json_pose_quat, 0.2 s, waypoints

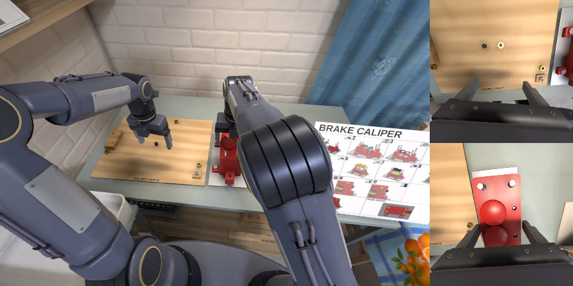R 483 43 943, 2 0 -100, 12 -99 0, 92. L 421 306 950, -1 -1 -100, -5 -100 1, 96. Base. Head 12 50. Camera 48 17 1461, 62 13 -77, 20 -98 0
{"right": {"position": [0.483, 0.043, 0.943], "rotation": [0.000, -0.998, -0.062, -0.008], "gripper": 0.092}, "left": {"position": [0.421, 0.306, 0.950], "rotation": [0.003, 1.000, -0.023, -0.002], "gripper": 0.096}, "base": [0.000, 0.000, 0.000], "head": [0.203, 0.878]}

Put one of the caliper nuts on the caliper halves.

{"right": {"position": [0.477, 0.034, 0.977], "rotation": [0.001, -0.998, -0.062, -0.008]}, "left": {"position": [0.420, 0.342, 0.940], "rotation": [0.003, 1.000, -0.001, -0.003]}}
